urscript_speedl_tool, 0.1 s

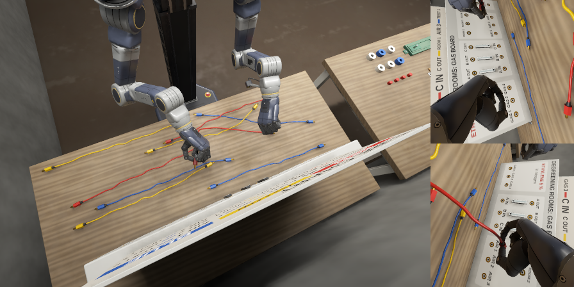R -10 710 150, -15 65 -74, 98 3 -18, 2, tips 16 35 106, 23 58 108, 6 45 62, -10 43 55, -22 42 50. L 296 709 284, 64 65 -40, 55 -3 83, 0, tips 17 -40 106, 20 -51 108, 7 -44 68, -10 -40 60, -21 -39 54. Base. Camera 868, 8 95 30, 100 -9 0

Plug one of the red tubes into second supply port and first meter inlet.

speedl(in_tool([0.000, 0.000, 0.000, 0.00, 0.00, 0.00]), a=5) # right
rq_move(254) # right
set_thumb([0.000, 0.000, 0.000]) # right
set_index([0.000, 0.000, 0.000]) # right
set_middle([0.000, 0.000, 0.000]) # right
set_ring([0.000, 0.000, 0.000]) # right
set_little([0.000, 0.000, 0.000]) # right
speedl(in_tool([0.000, 0.000, 0.000, 0.00, 0.00, 0.00]), a=5) # left
rq_move(255) # left
set_thumb([0.000, 0.000, 0.000]) # left
set_index([0.000, 0.000, 0.000]) # left
set_middle([0.000, 0.000, 0.000]) # left
set_ring([0.001, -0.010, 0.001]) # left
set_little([0.000, 0.000, 0.000]) # left
set_base([0.000, 0.000, 0.00])
